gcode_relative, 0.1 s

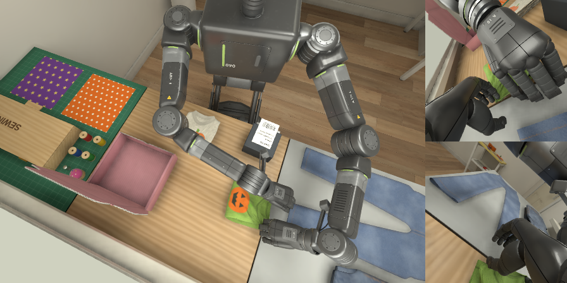R 495 216 34, 2 13 -99, 12 98 13, 33, tips 15 23 124, 21 71 126, 4 71 125, -13 71 122, -28 73 109. L 609 209 35, 5 0 -100, 9 100 0, 39, tips 15 -20 124, 21 -74 125, 4 -74 125, -13 -74 122, -27 -76 109. Base. Camera 613 -1 779, -36 -8 -93, -19 98 -1

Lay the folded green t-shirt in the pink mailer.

T1 G91 G1 X0.5 Y2.3 Z8.5 A0.0 B0.0 C0.0 S43.6
T2 G91 G1 X1.1 Y3.6 Z7.6 A0.0 B0.0 C0.0 S43.7
